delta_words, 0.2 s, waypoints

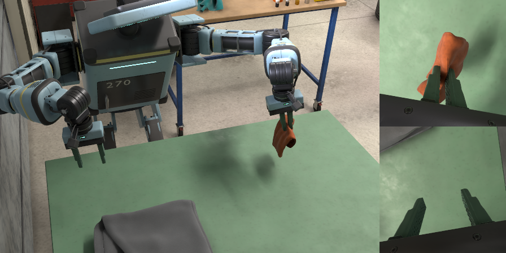R -292 917 1092, 11 99 1, -98 11 -15, 58. L 321 933 1288, 20 98 2, -97 20 -10, 10. Base. Camera 1091, 0 59 81, 100 0 0

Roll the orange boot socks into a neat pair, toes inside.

R right 0 tipaway 0 L right 28 away 3 tipright 4 close 3 B500500500
